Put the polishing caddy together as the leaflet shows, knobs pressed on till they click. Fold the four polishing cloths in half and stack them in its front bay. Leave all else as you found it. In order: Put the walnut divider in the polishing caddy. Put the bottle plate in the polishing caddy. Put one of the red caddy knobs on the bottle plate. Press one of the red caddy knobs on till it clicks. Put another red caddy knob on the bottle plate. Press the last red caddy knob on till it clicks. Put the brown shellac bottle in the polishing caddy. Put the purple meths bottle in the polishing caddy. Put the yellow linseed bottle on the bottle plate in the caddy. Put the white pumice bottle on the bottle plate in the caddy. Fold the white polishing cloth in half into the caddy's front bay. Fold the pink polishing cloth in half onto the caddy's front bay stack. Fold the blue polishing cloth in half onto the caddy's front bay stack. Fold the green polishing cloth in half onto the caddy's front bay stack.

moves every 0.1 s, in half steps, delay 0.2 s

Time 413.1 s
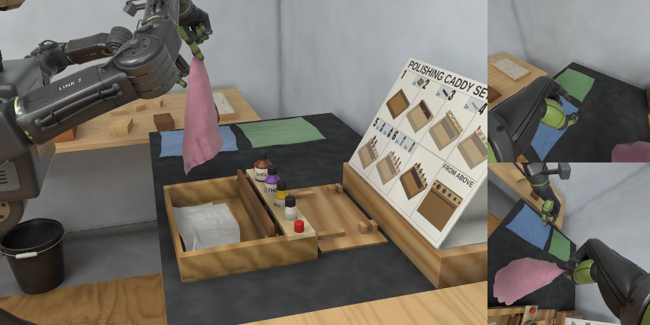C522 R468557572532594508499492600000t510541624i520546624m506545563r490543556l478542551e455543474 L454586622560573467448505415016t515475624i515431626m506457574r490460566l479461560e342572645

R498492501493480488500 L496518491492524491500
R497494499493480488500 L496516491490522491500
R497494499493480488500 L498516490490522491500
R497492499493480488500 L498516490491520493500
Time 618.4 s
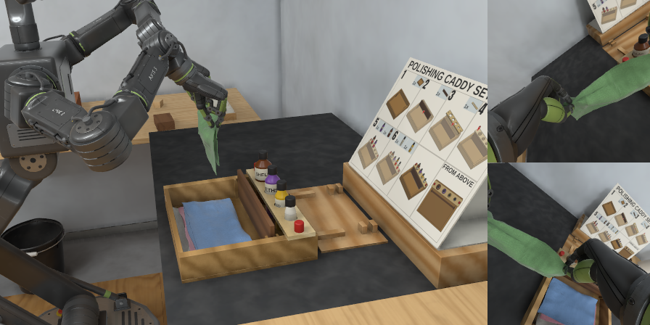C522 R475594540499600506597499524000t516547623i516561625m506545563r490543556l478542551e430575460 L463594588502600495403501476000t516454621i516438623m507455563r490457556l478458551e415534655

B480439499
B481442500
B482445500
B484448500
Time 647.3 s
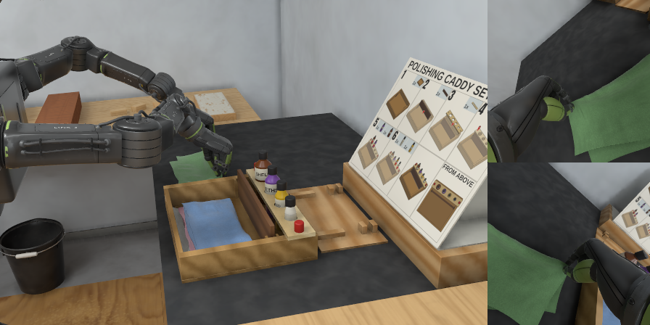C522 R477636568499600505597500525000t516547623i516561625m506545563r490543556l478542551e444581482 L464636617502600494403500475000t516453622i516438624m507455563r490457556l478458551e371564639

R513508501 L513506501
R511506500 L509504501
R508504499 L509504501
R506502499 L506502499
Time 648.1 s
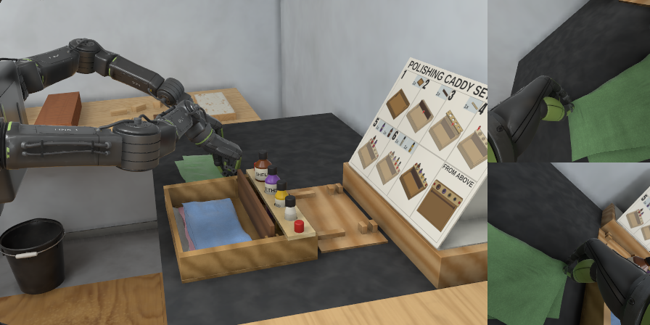C522 R482640569499600505597500525000t516547623i516561625m506545563r490543556l478542551e443583484 L469640618502600494403500475000t516453622i516438624m507455563r490457556l478458551e375566637

L501498497
L501498497
hold
hold
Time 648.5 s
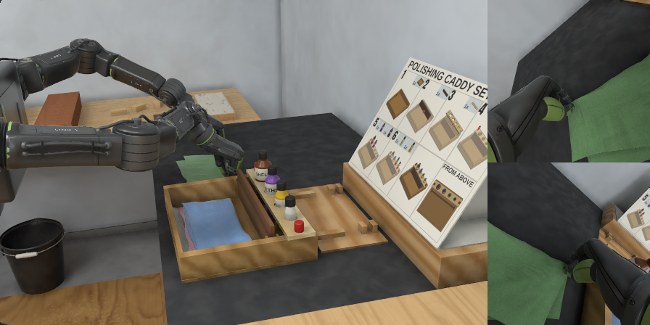C522 R483640569499600505597500525000t516547623i516561625m506545563r490543556l478542551e443583484 L470640618502600494403500475000t516453622i516438624m507455563r490457556l478458551e376566637

L499498498501500502500
hold
hold
Rt501516493 L497496497
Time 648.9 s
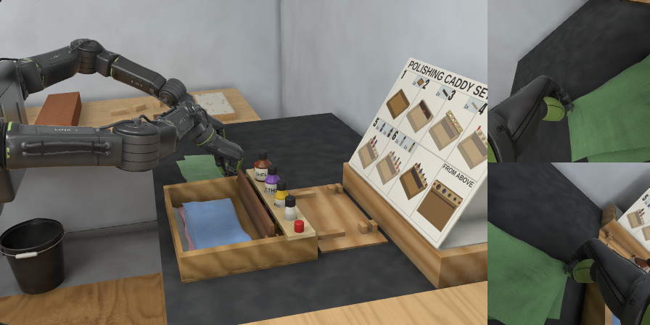C522 R482640569499600505597500525000t516547623i516561625m506545563r490543556l478542551e443583484 L470640618501600494403500475000t516453622i516438624m507455563r490457556l478458551e377566637

Rt501507496i502487495m500500502r500499502l500499501
Rt499490500i500499498m500499504r500499503l500499503
Rt499479501i499507500m500499509r500498508l501497506
Rt499478502i499510501m500499506r500499505l501498507
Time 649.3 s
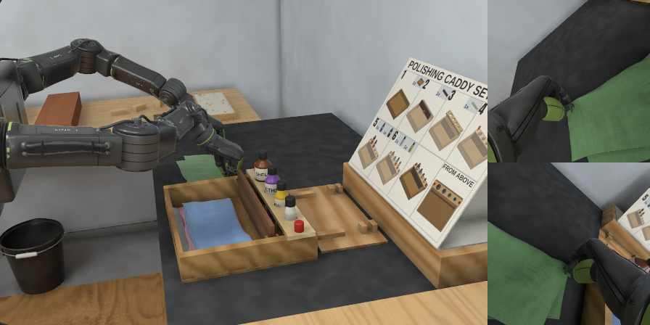C522 R482640569499600505597500525000t516545623i516560625m506544565r490542558l478541552e443583484 L470640618501600494403500475000t516453622i516438624m507455563r490457556l478458551e376566637

hold
Rt500495500i500503500m500500502r500500502
Rm500500502r500500502
Rm500500502r500500502l500500501
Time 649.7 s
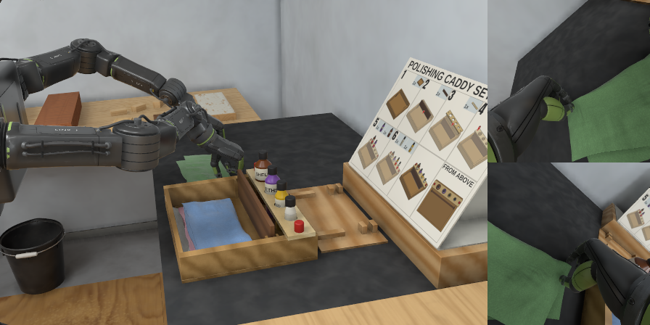C522 R483640569499600505597500525017t515524624i515569625m506543572r490541564l479539559e443583484 L470640618501600494403500475000t516453622i516438624m507455563r490457556l478458551e376566637

Rm500500502r500500502
Rm500501502
hold
R497498497
R494498496
R492498497
R492498497
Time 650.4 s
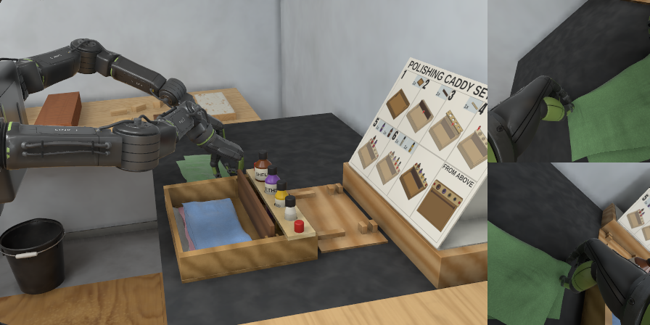C522 R482640569499600505597500525017t515524624i515570625m506544574r490540566l478539560e443583484 L470640618501600494403500475000t516453622i516438624m507455563r490457556l478458551e376566637

R492498497
hold
R497496497
hold
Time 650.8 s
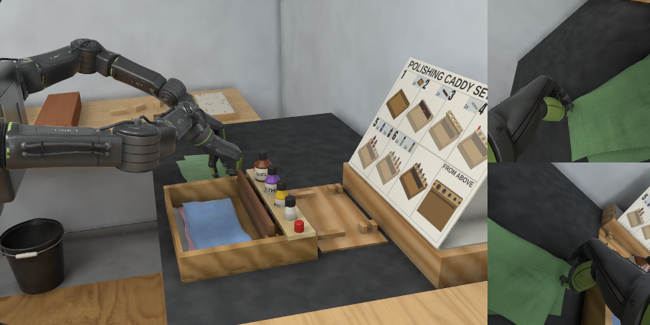C522 R481640569499600505597500525017t515524624i515570625m506544574r490540566l478539560e443584483 L470640618501600494403500475000t516453622i516438624m507455563r490457556l478458551e376566637

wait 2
R500498500503500501500
R501498502505500502500
R500498504507500501500
R501496506507500501500
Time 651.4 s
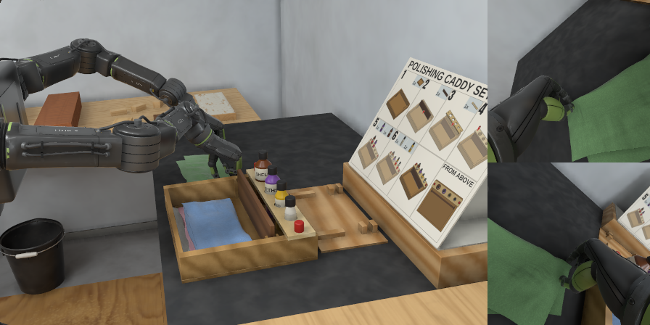C522 R481640569498600507597500525017t515524624i515570625m506544574r490540566l478539560e443584483 L470640618501600494403500475000t516453622i516438624m507455563r490457556l478458551e376566637

R499496509510500502500
R500496511512500502500
R499498513512500502500
R499498518512500503500
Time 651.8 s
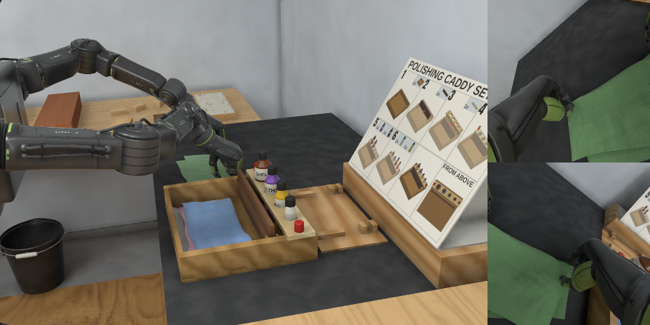C522 R481640572496599514597500525017t515524624i515570625m506544574r490540566l478539560e443585483 L470640618501600494403500475000t516453622i516438624m507455563r490457556l478458551e376566637

R496498521512502503500
R494498522514502503500
R493498518514500503500
R493500514512500502500
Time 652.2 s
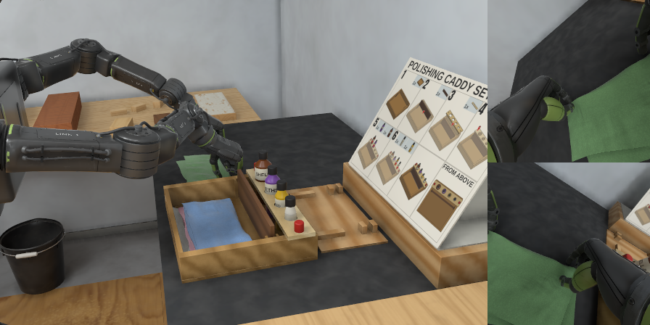C522 R481640577494597523597500524017t515524624i515570625m506544574r490540566l478539560e442587484 L470640618501600494403500475000t516453622i516438624m507455563r490457556l478458551e376566637

R494500511510500502500
R495500509510500502500
R497500503509500501500
R496500502507500501500
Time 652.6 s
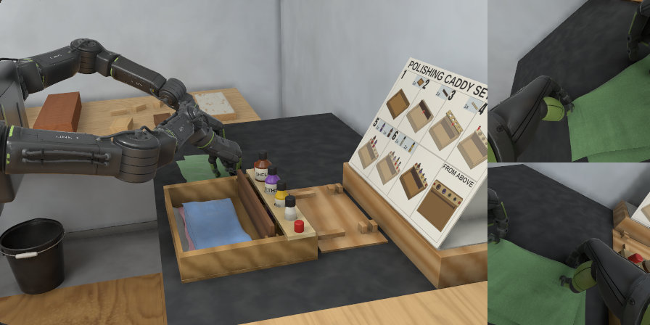C522 R480640580492595530597500524017t515524624i515570625m506544574r490540566l478539560e441589484 L470640618501600494403500475000t516453622i516438624m507455563r490457556l478458551e376566637

R496500500
R496500500
R497500499502500499500
hold
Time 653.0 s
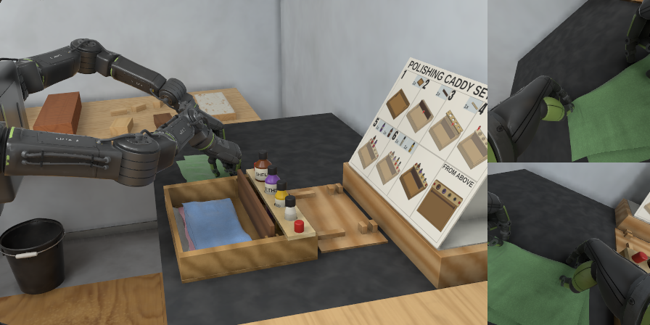C522 R479641581491594533597500524017t515524624i515570625m506544574r490540566l478539560e441590483 L470640618501600494403500475000t516453622i516438624m507455563r490457556l478458551e376566637

hold
hold
R499498498498500505500t500504500i500496500
R499500498498500510500
R499498498499500509500t500504500i500496500
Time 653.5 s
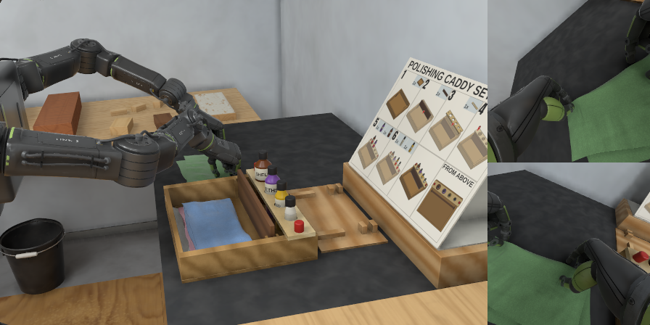C522 R479641581491594534597500524017t515525624i515570625m506544574r490540566l478539560e441590483 L470640618501600494403500475000t516453622i516438624m507455563r490457556l478458551e376566637

Rt500504500i500496500
R498498496500500500500i500496500
Rt500503500i500496500e501492502
Rt500503500i500496500
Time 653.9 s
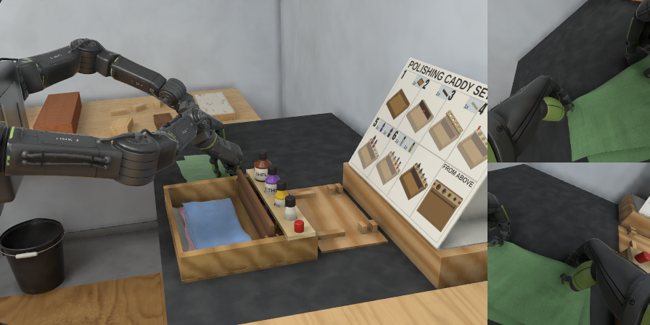C522 R479641581487593533597505524009t515530624i516564625m506544574r490540566l478539560e441590484 L470640618501600494403500475000t516453622i516438624m507455563r490457556l478458551e376566637

Rt500504500i500495500
Rt500504500
Rt500504500i501495500
Rt500504500i501495500
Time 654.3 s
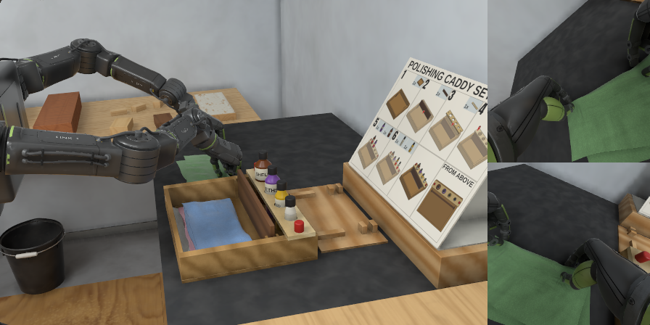C522 R479642581487594533597505524003t515534624i516559625m506544574r490540566l478539560e441589484 L470640618501600494403500475000t516453622i516438624m507455563r490457556l478458551e376566637

Rt500504500i501495500
Rt500505500i501494500
Rt500505500i501494499
Rt500507499i501493498
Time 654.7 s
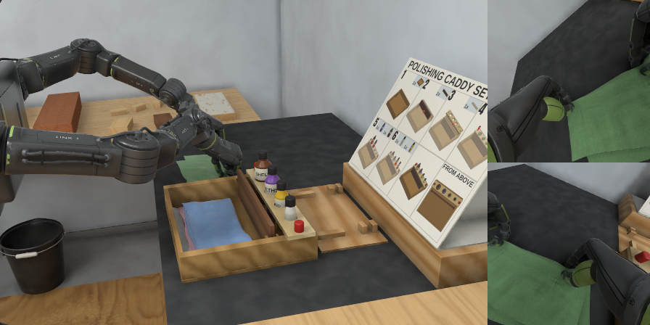C522 R479642581487594533597505524000t515537625i516555626m506544574r490540566l478539560e441589484 L470640618501600494403500475000t516453622i516438624m507455563r490457556l478458551e376566637

Rt500507499i500494498
Rt500506499i500497499
Rt501508497i501492497m500500499r500500499l501500499
Rt501512496i502487496m500500497r500500497l501500497
Rt501513495i502486495
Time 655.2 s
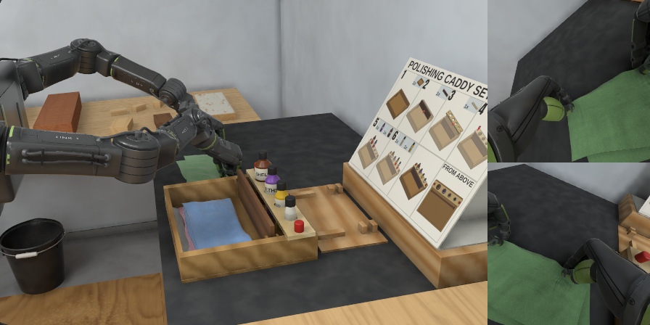C522 R479642581487594533597505524000t515540625i516554626m506544574r490540566l479539560e441589484 L470640618501600494403500475000t516453622i516438624m507455563r490457556l478458551e376566637

Rm500500497r500500497l501500497
Ri502487495m500500497r500500497l501501497
Rt501514495m500500497
Rm500500497r500500497l500500498
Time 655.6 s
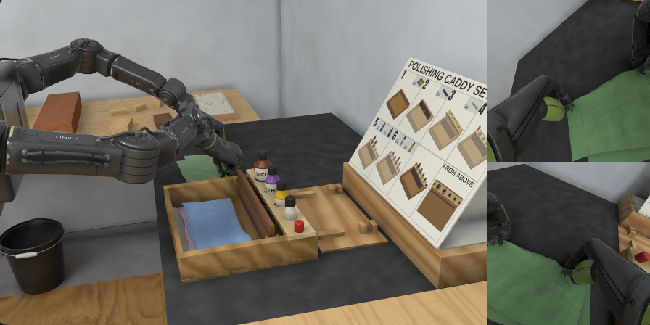C522 R479642581487594533597505524000t515539625i516553626m506544570r490540562l479539556e441589484 L470640618501600494403500475000t516453622i516438624m507455563r490457556l478458551e376566637

Rm500500497l500500498
Rm500500497r500501497l500500498
Rm500500497l500501498
Rm500500497r500501498
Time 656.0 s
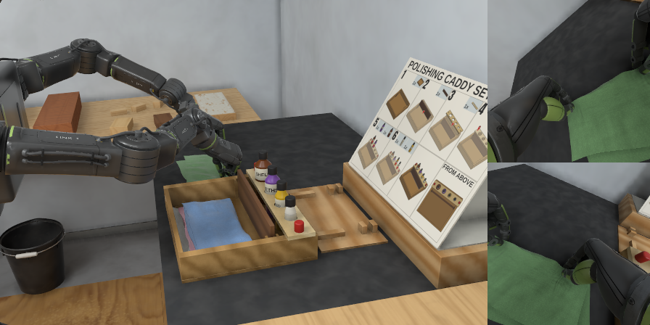C522 R479642581487594533597505524000t515539625i516553626m506544566r490540559l479540553e441589484 L470640618501600494403500475000t516453622i516438624m507455563r490457556l478458551e376566637

Rr499501498l500501499
Rm500501498l500501499
Rr499501499
R499494498r500501499l500501499
R497492499
R497490499
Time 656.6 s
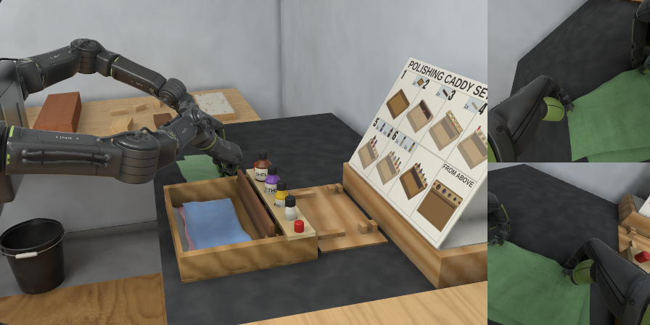C522 R479642581487594533597505524000t515539625i516553626m506545563r490542556l478541551e441589484 L470640618501600494403500475000t516453622i516438624m507455563r490457556l478458551e376566637

R497488499r500501500
R499486498
R498486496
R497486497
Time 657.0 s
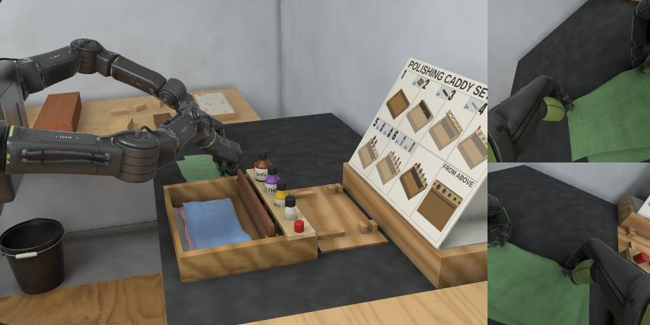C522 R479640581487594533597505524000t515539625i516553626m506545563r490543556l478542550e441588484 L470640618501600494403500475000t516453622i516438624m507455563r490457556l478458551e376566637

R497484499
R497484499
R497484499
R499484498
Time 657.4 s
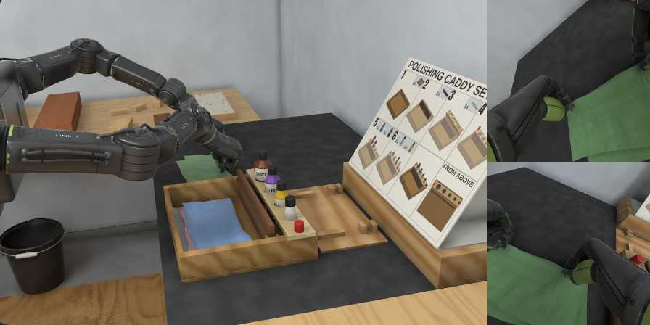C522 R479637581487594533597505524000t515539625i516553626m506545563r490543556l478542550e442587484 L470640618501600494403500475000t516453622i516438624m507455563r490457556l478458551e376566637

R499486498
hold
R499494498
hold
